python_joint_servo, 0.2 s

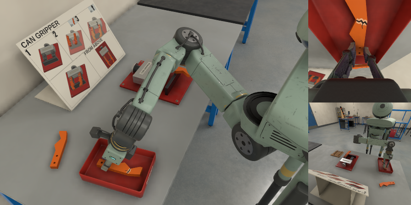R joints 25 106 -77 132 85 -88 -91, 563 277 35, 39 15 -91, -36 93 0, 21. Torso joints 591. Base. Camera 185 507 712, 44 -55 -71, -79 -62 -2
arm.servo_j([0.430, 1.847, -1.346, 2.307, 1.490, -1.531, -1.593])
arm.gripper.move(0.021)
torso.move(0.591)
base.move(0.000, 0.000, 0.000)

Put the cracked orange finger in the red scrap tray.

arm.servo_j([0.431, 1.850, -1.355, 2.310, 1.486, -1.523, -1.590])
arm.gripper.move(0.011)
